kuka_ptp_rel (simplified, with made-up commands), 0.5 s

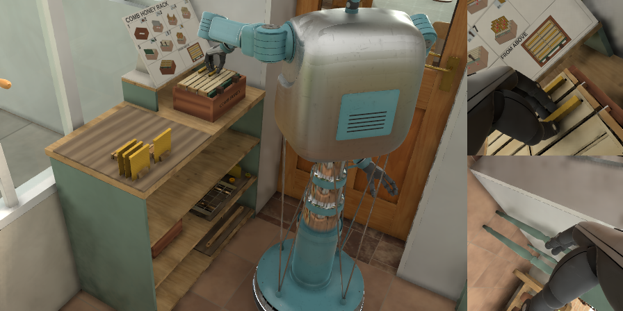R joints 31 13 -122 46 -110 76 -68, 60 -292 611, -85 -6 -52, 23 -93 -27, 96, tips 15 -12 123, 21 106 124, 4 106 125. L joints 87 27 -112 67 -131 67 -75, 629 280 935, 6 3 -100, -70 -71 -6, 12, tips 14 -34 124, 24 -61 125, 7 -61 125. Torso joints 388. Base. Camera -1199 667 1822, 79 -21 -58, -24 -97 3

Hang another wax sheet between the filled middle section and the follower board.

R: PTP_REL {A1 0.01, A2 0.02, A3 -0.01, A4 0.07, A5 -0.02, A6 0.00, A7 0.07}
L: PTP_REL {A1 1.55, A2 1.06, A3 0.26, A4 2.17, A5 0.57, A6 1.37, A7 -0.30}
L: GRIP(18.5)
L: SET_thumb({thumb_x 0.4, thumb_y 3.5, thumb_z 0.9})
L: SET_index({index_x 0.0, index_y -1.6, index_z 0.0})
L: SET_middle({middle_x 0.0, middle_y -0.9, middle_z 0.0})
